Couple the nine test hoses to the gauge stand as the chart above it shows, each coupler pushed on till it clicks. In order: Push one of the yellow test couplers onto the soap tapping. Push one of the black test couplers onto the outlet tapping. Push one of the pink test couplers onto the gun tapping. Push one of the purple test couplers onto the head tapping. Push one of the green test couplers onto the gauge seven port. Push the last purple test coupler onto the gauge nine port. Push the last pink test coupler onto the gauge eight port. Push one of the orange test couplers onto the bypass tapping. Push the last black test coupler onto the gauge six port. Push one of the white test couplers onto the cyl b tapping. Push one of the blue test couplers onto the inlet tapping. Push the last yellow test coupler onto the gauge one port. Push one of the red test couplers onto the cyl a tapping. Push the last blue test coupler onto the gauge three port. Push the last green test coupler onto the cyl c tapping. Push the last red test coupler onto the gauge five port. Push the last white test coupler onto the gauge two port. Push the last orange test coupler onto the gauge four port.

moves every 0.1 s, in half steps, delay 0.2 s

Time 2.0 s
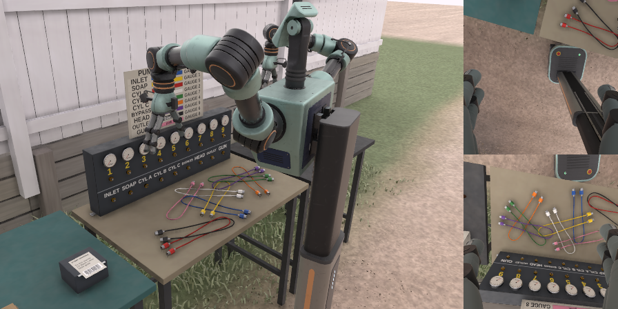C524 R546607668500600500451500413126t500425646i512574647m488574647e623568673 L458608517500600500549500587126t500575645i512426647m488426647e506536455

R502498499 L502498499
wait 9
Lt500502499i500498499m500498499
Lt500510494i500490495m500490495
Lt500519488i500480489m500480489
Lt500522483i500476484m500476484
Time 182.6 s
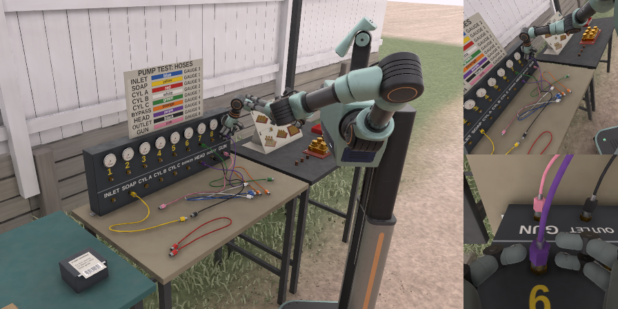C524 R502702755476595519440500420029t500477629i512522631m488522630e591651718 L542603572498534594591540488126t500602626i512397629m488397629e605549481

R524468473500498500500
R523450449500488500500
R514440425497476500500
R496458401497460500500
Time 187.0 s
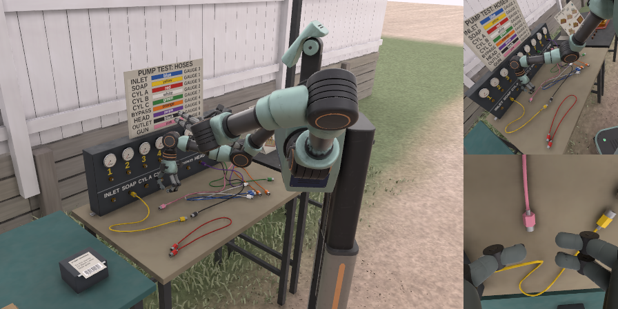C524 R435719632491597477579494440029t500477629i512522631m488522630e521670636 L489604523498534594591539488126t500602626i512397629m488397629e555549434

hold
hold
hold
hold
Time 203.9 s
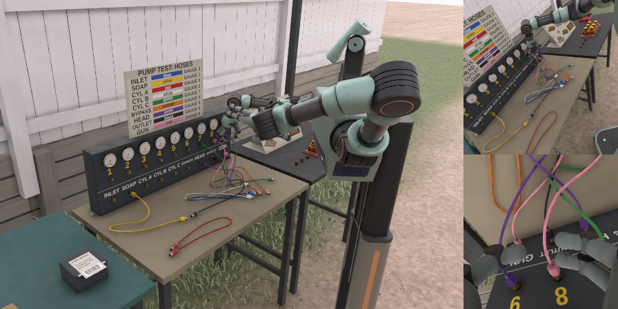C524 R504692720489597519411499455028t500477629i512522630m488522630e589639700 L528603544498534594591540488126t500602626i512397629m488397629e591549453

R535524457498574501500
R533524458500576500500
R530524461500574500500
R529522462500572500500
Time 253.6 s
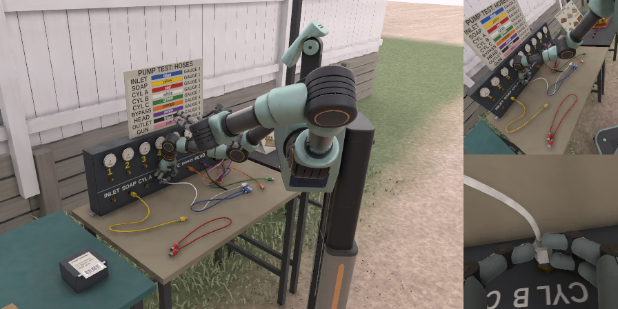C524 R429727671481596520425499434010t500486630i512509631m488517630e517666639 L489603524498534594591539488126t500602626i512397629m488397629e553548433

R503496498500500500500
hold
hold
hold
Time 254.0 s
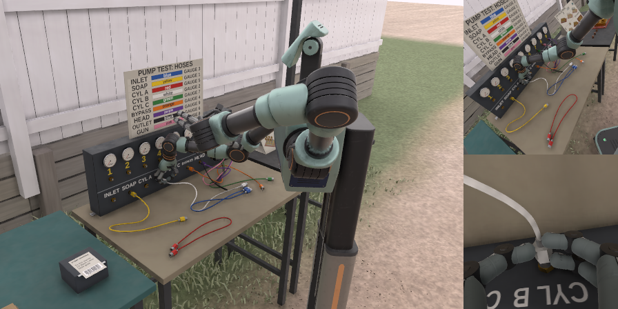C524 R429727671482596520425499434010t500486630i512509631m488517630e517666639 L489603524498534594591540488126t500602626i512397629m488397629e554549433

Rt500511493
Rt500504496i500498497m500497498
Rt500495498i500508499m500502500
Rt500491500i500511500m500505501
Rt500490501i500513500m500506501
Rt500494500i500508500
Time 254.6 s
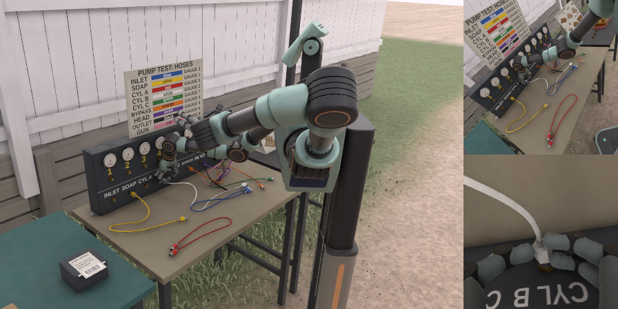C524 R429727670482596520425499434014t500484629i512512630m488517630e517666639 L490603524498534594591540488126t500602626i512397629m488397629e554549433

R503498500m500502500
Ri500501500
hold
Rt500501500
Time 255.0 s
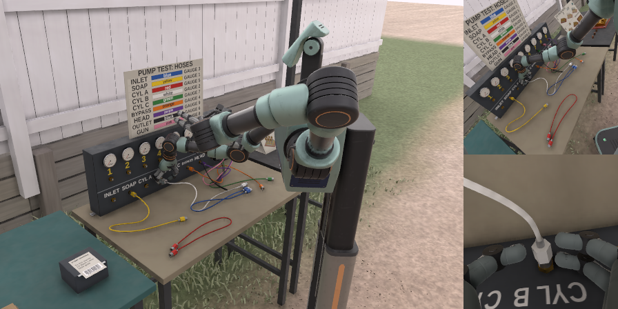C524 R429727670482596520425499434029t500476629i512522630m488522631e517666639 L490603524498534594591540488126t500602626i512397629m488397629e554549433

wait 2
R514488492
R526476482500502500500
R545454480500510500500
R557434485500520500500
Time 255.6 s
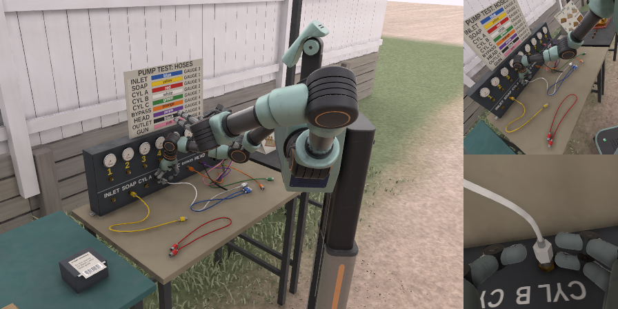C524 R431725669482596520425500434028t500477629i512522630m488522630e518667639 L489603524498534594591539488126t500602626i512397629m488397629e554549433

R569422504498538501500
R573420521498554501500
R570424531498562501500
R569428532498566501500
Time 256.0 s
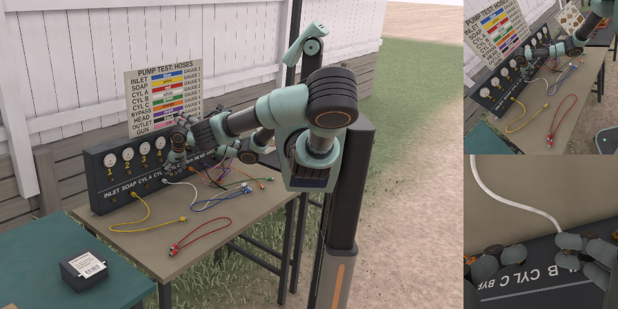C524 R443711668485596524413498451028t500477629i512522630m488522630e529670644 L490603524498534594591540488126t500602626i512397629m488397629e554549433

R572432532498566501500
R575432533500566500500
R576450534500556500500
R576470534500544500500
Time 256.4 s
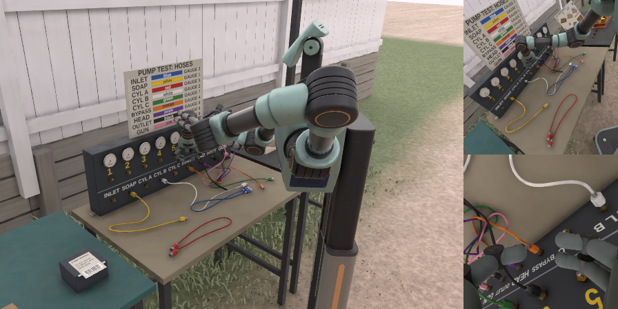C524 R460695675497596528400496502028t500477629i512522630m488522630e538663659 L489603524498534594591539488126t500602626i512397629m488397629e553548433

R564486529500530500500
R543496519500518500500
R523500510
hold
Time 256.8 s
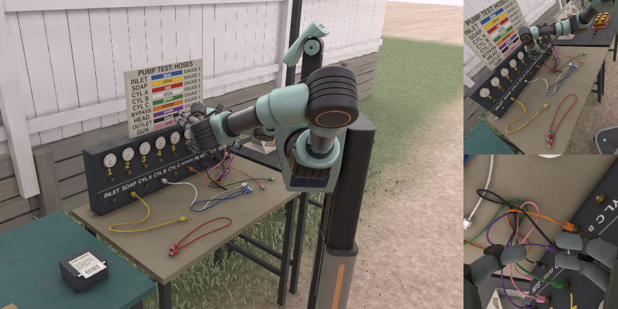C524 R472692681503596529403496524028t500477629i512522630m488522630e546655670 L490603524498534594591540488126t500602626i512397629m488397629e553549433

hold
hold
R503498498
B492503500
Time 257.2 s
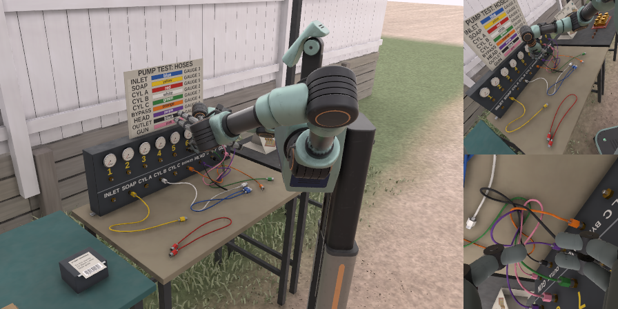C524 R473692681504596528404496526028t500477629i512522630m488522630e549652672 L489603524498534594591539488126t500602626i512397629m488397629e553548433

B479509500
B465516500
B454521500
B449523500
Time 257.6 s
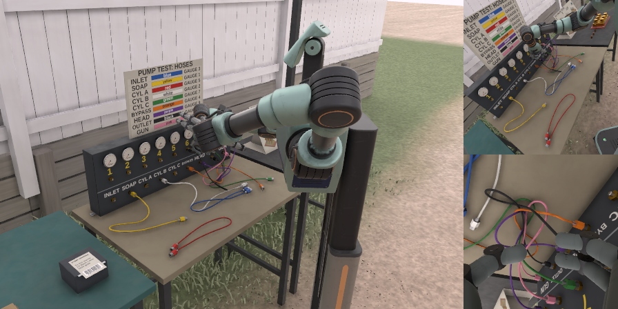C524 R480693679505596528403497526028t500477629i512522630m488522630e557652669 L495604522498534594591539488126t500602626i512397629m488397629e562549429

B450522501
B456520501
B468514500
B483508500
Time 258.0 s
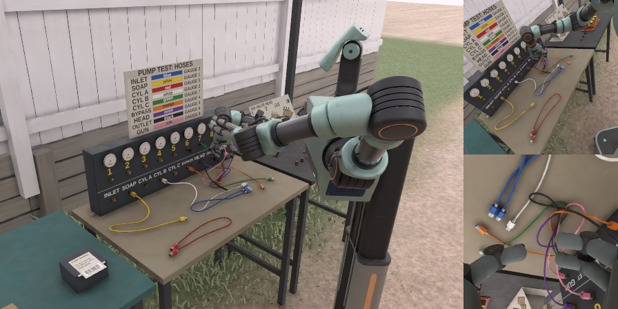C524 R501691668503596529403496526028t500477629i512522630m488522630e573652662 L518603511497534594591540488126t500602626i512397629m488397629e578549421

hold
hold
hold
hold
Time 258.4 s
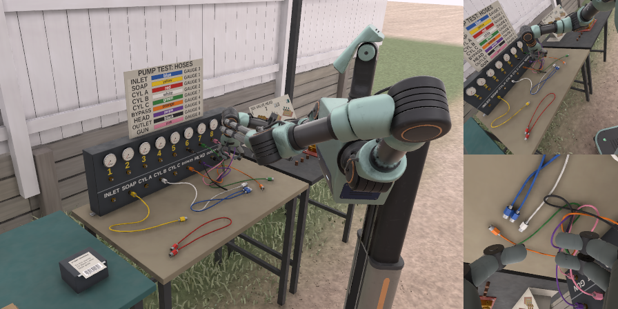C524 R507691665503596529403496526028t500477629i512522630m488522630e581653656 L523603508497534594591540488126t500602626i512397629m488397629e586548418

hold
hold
hold
hold
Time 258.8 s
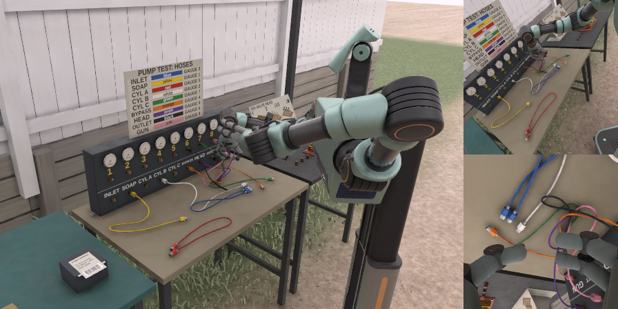C524 R506692666504596528403496526028t500477629i512522630m488522630e581652657 L522603509498534594591540488126t500602626i512397629m488397629e586548418

hold
hold
R515514503500504500500
R532532511501512502500
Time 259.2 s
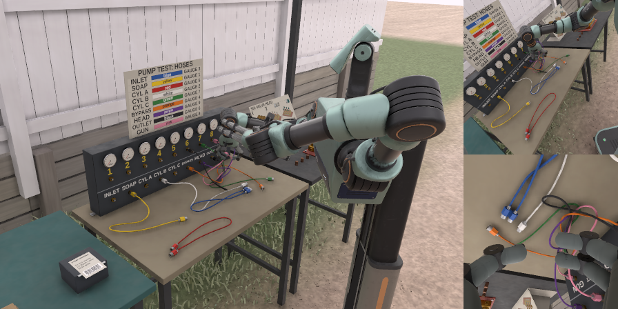C524 R506692666504596528403496526028t500477629i512522630m488522630e581652657 L522603508498534594591539488126t500602626i512397629m488397629e586548418

R548554518501528502500
R557572524500540503500
R566588529501554502500
R569590529501560502500
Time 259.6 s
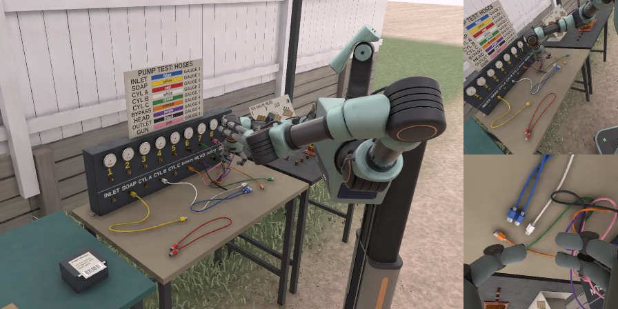C524 R513701668507596528408495539028t500477629i512522630m488522630e586650659 L523603508498534594591540488126t500602626i512397629m488397629e586549418

R566586529502554503500
R561576526502544503500
R546556517501530502500
R532538511500516500500
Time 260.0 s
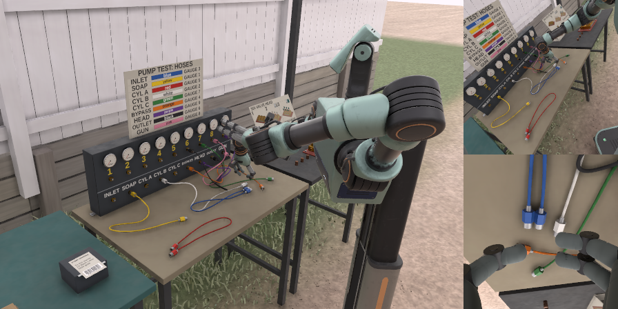C524 R527720675516595525431493572028t500477629i512522630m488522630e595649660 L522603509498534594591539488126t500602626i512397629m488397629e586548418

R515518506500506500500
hold
hold
hold
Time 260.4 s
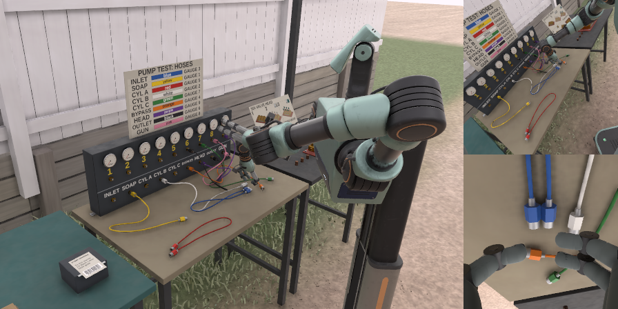C524 R533728677519596523440493579028t500477629i512522630m488522630e598650659 L522603508498534594591540488126t500602626i512397629m488397629e586548418

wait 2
R510502503
R515508506502500499500
R523514513503502498500
R528520516505502496500
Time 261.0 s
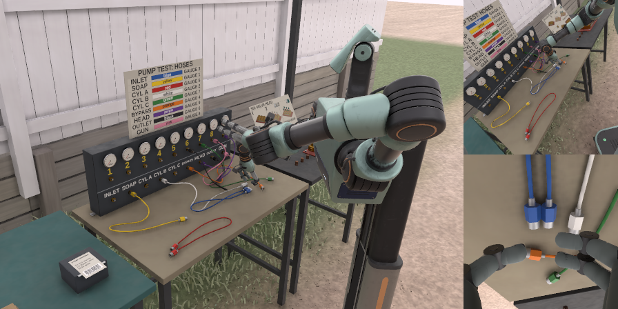C524 R533728677519595523439493579028t500477629i512522630m488522630e598650660 L522603508498534594591540488126t500602626i512397629m488397629e586548418

R531528516505502493500
R528536513505502493500
R510538503503502498500
R490534490
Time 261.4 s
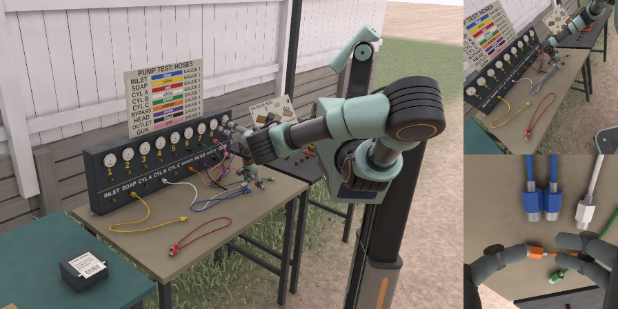C524 R538732681522594525440493580028t500477629i512522630m488522630e600651659 L522603508498534594591540488126t500602626i512397629m488397629e586548418

R471520477
R464506470
R462500469
R470500475
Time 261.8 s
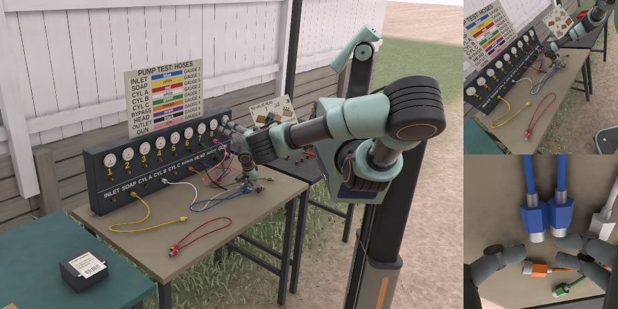C524 R537740679524594526441493580028t500477629i512522630m488522630e598660652 L522603509498534594591540488126t500602626i512397629m488397629e586548418

R479502483
R487502487
hold
R499498498
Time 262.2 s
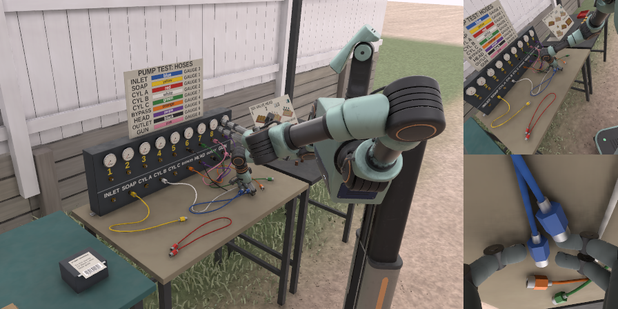C524 R530740674524594526441493580028t500477629i512522630m488522630e592666646 L522603508498534594591540488126t500602626i512397629m488397629e586548418

hold
Rt500504500i500495500m500495500
hold
Rt500504500i500495500m500495500
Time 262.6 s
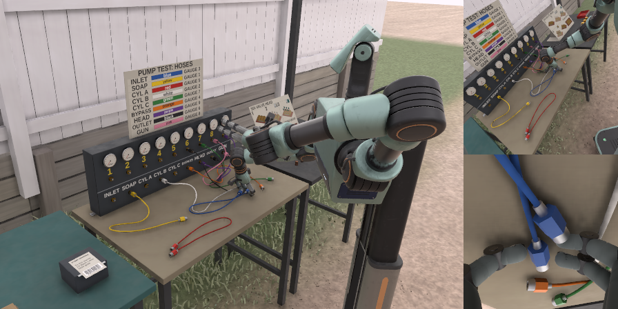C524 R529740673524594526441493580028t500477629i512522630m488522630e591667645 L522603508498534594591540488126t500602626i512397629m488397629e586548418

Rt500503500i500495500m500495500
Rt500500501i500495500m500495500
Rt500497500i500495500m500501500
Ri500495500
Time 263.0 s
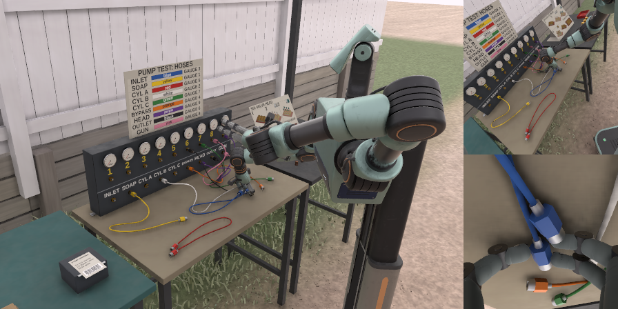C524 R529740673524594526441493580019t500481629i512517631m488517631e591667645 L522603508498534594591540488126t500602626i512397629m488397629e586548418

Rt500503498i500499499m500497498
Rt500510496i500495497m500491497
Rt500515492i500491494m500487494
Rt500514492i500489493m500488494
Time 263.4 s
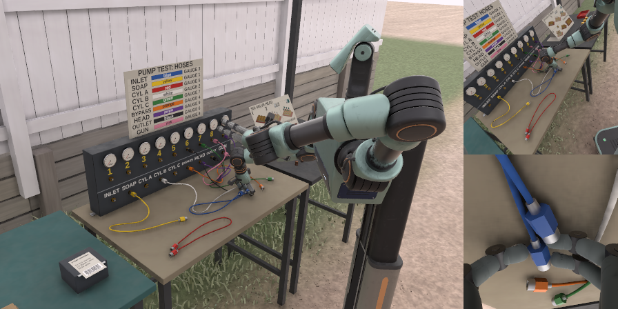C524 R529740673524594526441493580019t500479629i512513631m488517630e591667645 L522603508498534594591540488126t500602626i512397629m488397629e586548418

Rt500512494i500490495
Rt500509497i500492497m500490496
hold
Ri500492496m500490495
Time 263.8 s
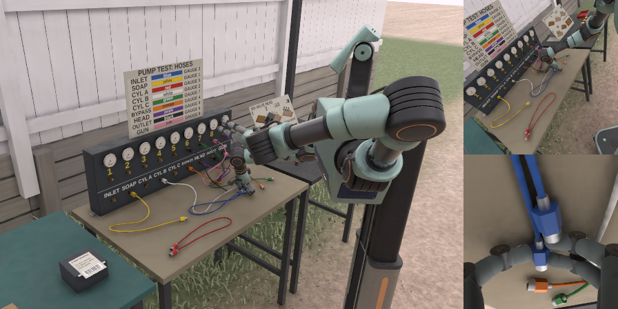C524 R529741673524594526441493580013t500484628i512512629m488514630e591667645 L522603508498534594591540488126t500602626i512397629m488397629e586548418

R502488499t500509496i500492495m500489494
R500468497t500508496m500490494
R488446492500486500500t500510495i500492496m500488494
R469432481497464500500m500489495
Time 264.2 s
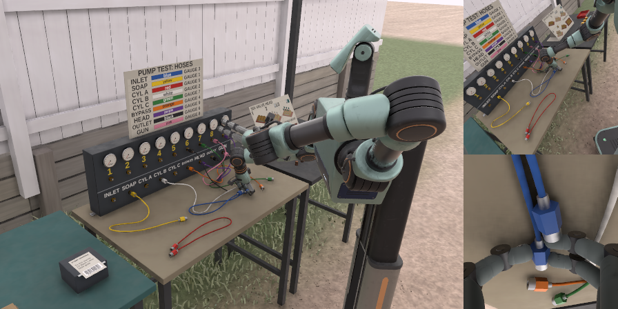C524 R529740673524594526441493580011t500484629i512510630m488514631e592667646 L522603508498534594591540488126t500602626i512397629m488397629e586548418

R452434472496444501500
R443454464494434499500t500512494m500488495
R439472462494430499500t500513493i500492496m500487494
R439478462494428499500t500515491i500491495m500486493
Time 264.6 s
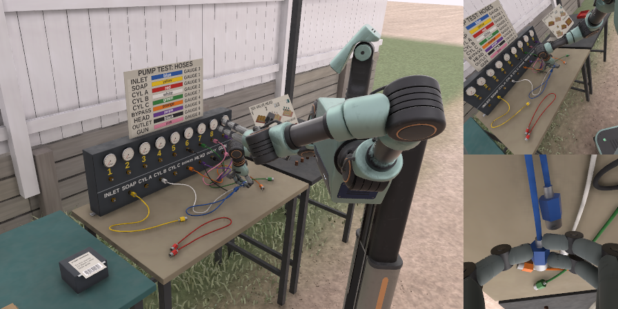C524 R523727670517594530423494564011t500484629i512509629m488514631e592663649 L522603509498534594591540488126t500602626i512397629m488397629e586548418

R440478463496430498500i500490495
R437478463496434498500t500514492i500491495
R444482465497446500500t500513492
R455484472497464500500i500492496m500487494
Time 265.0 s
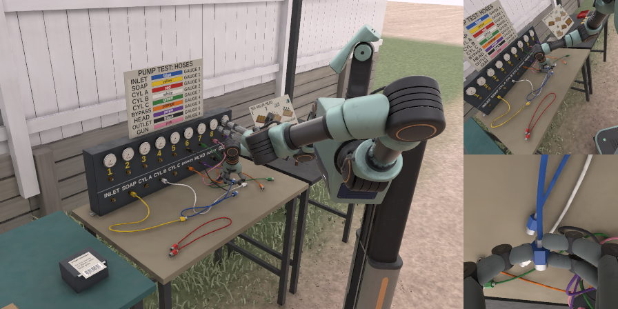C524 R509722662502595531402496517010t500484630i512509630m488514631e587668644 L522603508498534594591539488126t500602626i512397629m488397629e586548418

R472488481500480500500t500511494i500493497m500488495
R488494492500492500500t500509496i500495498m500490496
hold
Rt500509495
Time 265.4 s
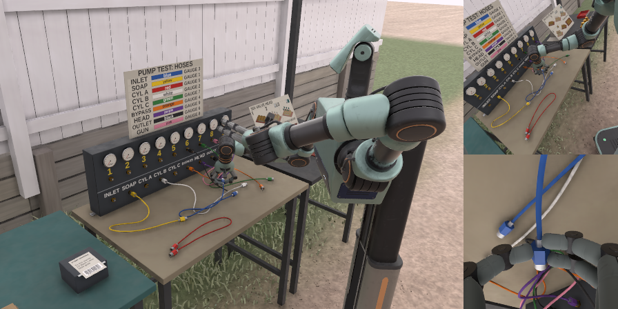C524 R498719656494596529401497488010t500484630i512509630m488513632e581671638 L522603508498534594591539488126t500602626i512397629m488397629e586548418

Rt500508496i500496498m500491496
hold
Rt500507496m500492496
B505502500
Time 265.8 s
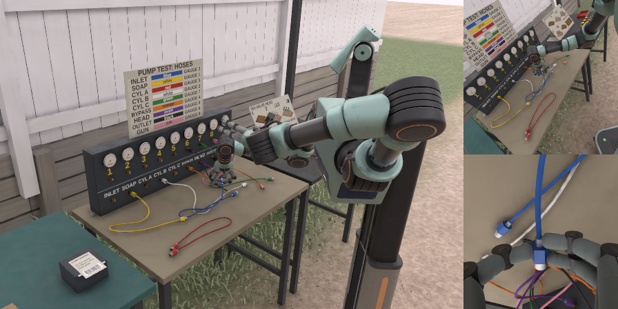C524 R498719656494596528401497487010t500484631i512509631m488513632e581671638 L522603508498534594591540488126t500602626i512397629m488397629e586548418

B514507500
B524512500
B533516500
B542520500
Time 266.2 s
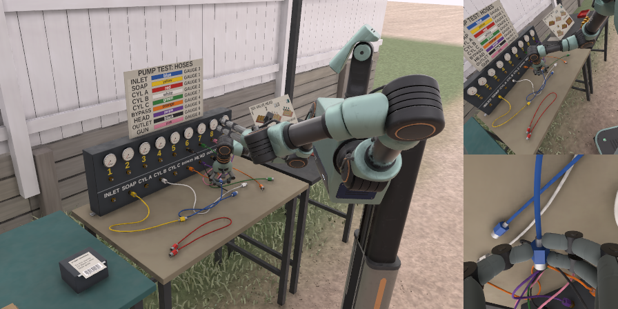C524 R495719655493596528401497487010t500484631i512509631m488513632e578671637 L520603508497534594591540488126t500602626i512397629m488397629e584548417

B549524500
B553526500
B557528500
B561529500
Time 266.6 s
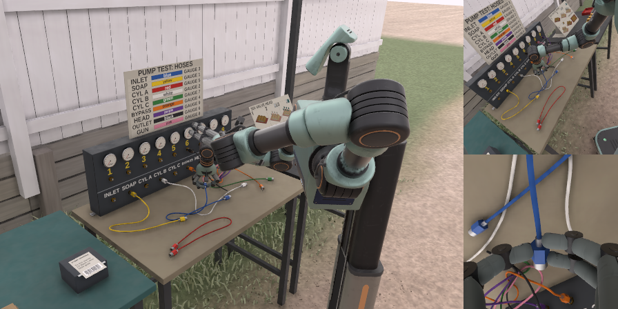C524 R475719645494596528401497487010t500484631i512509631m488513632e561671629 L500603498498534594591539488126t500602626i512397629m488397629e566548409

B562530500
B561529500
B559529500
B554526500
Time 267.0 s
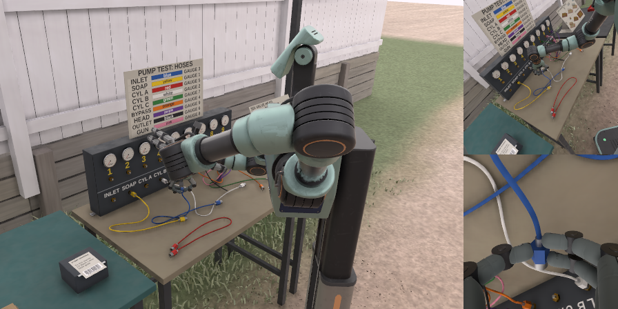C524 R450719633494596528401497487010t500484631i512509631m488513632e536671617 L474603486498534594591540488126t500602626i512397629m488397629e541548397

B548523500
B540519500
R508498504 B532516500
B523511500
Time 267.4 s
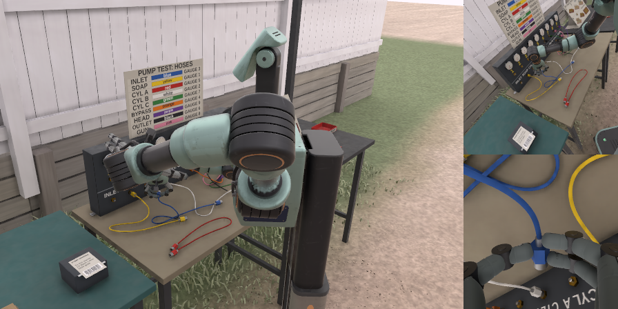C524 R425719621494596529401498487010t500484631i512509631m488513632e508671605 L449603474498534594591539488126t500602626i512397629m488397629e514549384

B513507500
hold
hold
hold
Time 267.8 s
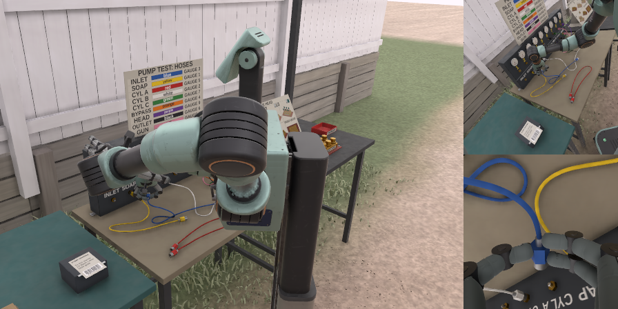C524 R418719618494596529401498487010t500484631i512509631m488513632e502671602 L442603471498534594591539488126t500602626i512397629m488397629e507549380

hold
hold
hold
hold
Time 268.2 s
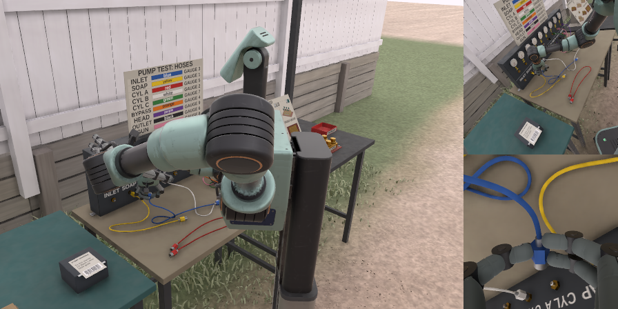C524 R420719619494596528401497487010t500484631i512509631m488513632e502671602 L444603472498534594591540488126t500602626i512397629m488397629e507549381

hold
hold
R487492490500492500500
R467490478499482498500
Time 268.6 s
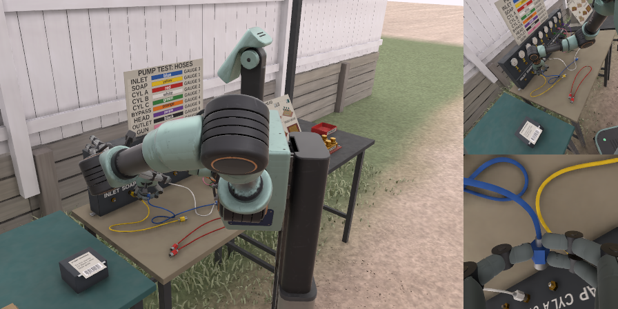C524 R419719619494596528401497487010t500484631i512509631m488513632e502671601 L443603471498534594591539488126t500602626i512397629m488397629e507548381

R450490469499466498500
R439496462499450498500
R437514463499440498500
R441532470498436497500t500508496 L504498499
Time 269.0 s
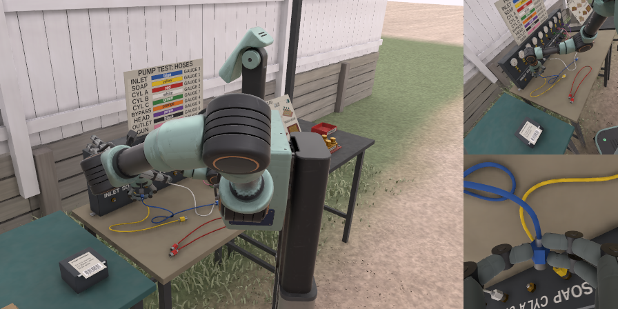C524 R411718614490596526405498469010t500484631i512509631m488513632e497673597 L443603471498534594591539488126t500602626i512397629m488397629e507548381

R444540494498442497500t500509495i500495497m500491495
R443538515499452498500
R451526526500472500500
R466512525
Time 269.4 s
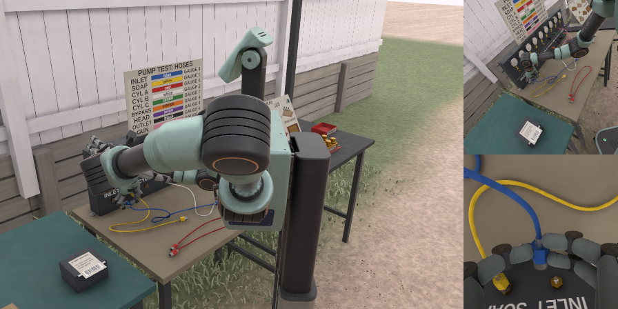C524 R397725610483597518427500432010t500484631i512509631m488513632e488674590 L443603471498534594591540488126t500602626i512397629m488397629e507548381

R484502515501498502500
Rt500508496i500496498
Rt500507496m500492496
hold
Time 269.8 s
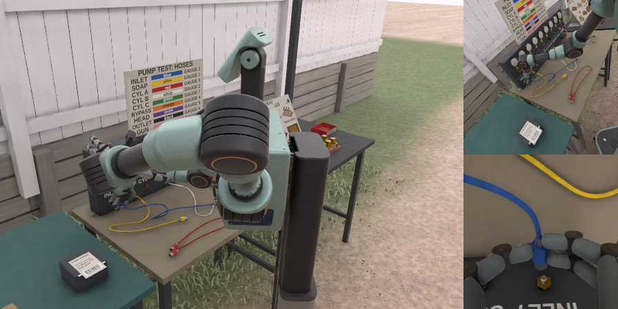C524 R391728614481597517433500426010t500484631i512509631m488513632e480671589 L443603471498534594591539488126t500602626i512397629m488397629e507548381

hold
hold
hold
R489496509498498497500
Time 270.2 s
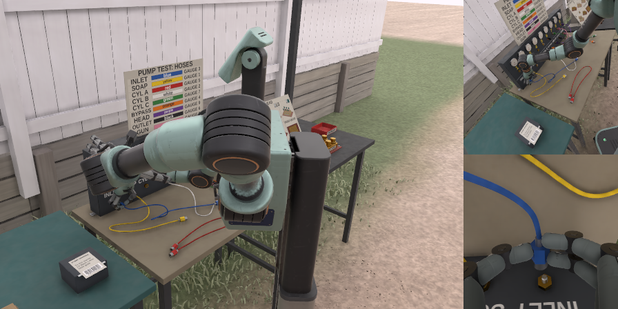C524 R391728614481597517433500426010t500484631i512509631m488513632e480671589 L443603471498534594591540488126t500602626i512397629m488397629e507548381

R477494516495494494500
R477494516495494494500
R484498512496498495500
R489498512
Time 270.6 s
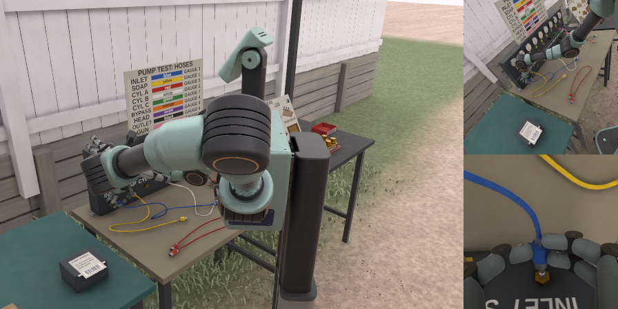C524 R388727616484598514435500424010t500484631i512509631m488513632e476668589 L443603471498534594591540488126t500602626i512397629m488397629e507548381

R492496509
R493496508
R490496510
R487496513
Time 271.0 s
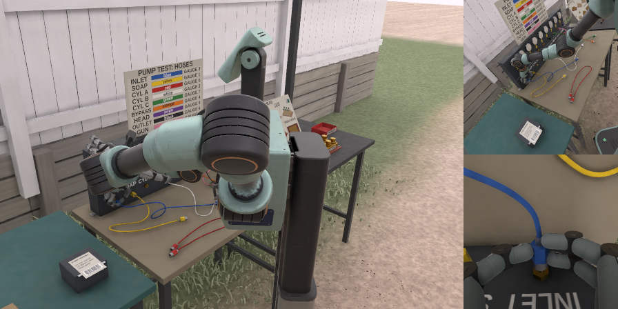C524 R385728618485598513435500424010t500484631i512509631m488513632e471665589 L443603471498534594591540488126t500602626i512397629m488397629e507549381

R486496514t500508495m500491495
R484496515t500509495i500495497
R482496516
Rm500491495
